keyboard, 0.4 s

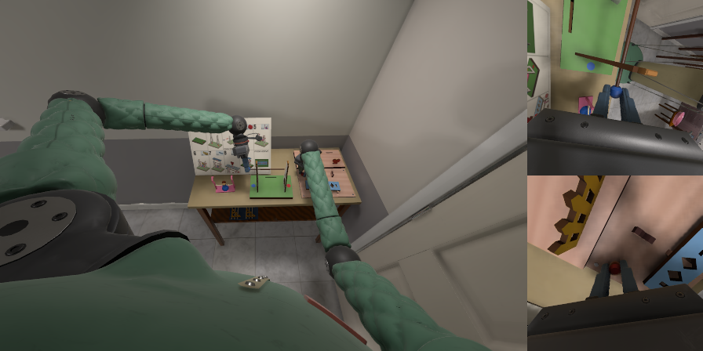R 228 800 632, 5 100 5, 71 0 -70, 19. L -79 658 550, 18 85 -49, 0 -50 -87, 19. Base. Head 23 52. Camera 816, 0 79 61, 100 0 0

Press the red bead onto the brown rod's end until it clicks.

R> r14 x19 L> x19
